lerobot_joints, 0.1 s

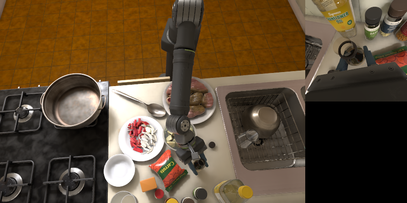R joints -9 52 62 52 38 105, 783 236 958, 47 57 -67, 77 -64 0, 45. Camera 929 104 1830, -40 -14 -91, -27 96 -3
{"j1.pos": -9.4, "j2.pos": 52.4, "j3.pos": 62.0, "j4.pos": 52.0, "j5.pos": 38.0, "j6.pos": 104.8, "grip.pos": 40}

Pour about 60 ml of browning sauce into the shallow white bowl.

{"j1.pos": -9.3, "j2.pos": 49.7, "j3.pos": 61.4, "j4.pos": 49.1, "j5.pos": 40.1, "j6.pos": 108.6, "grip.pos": 38}
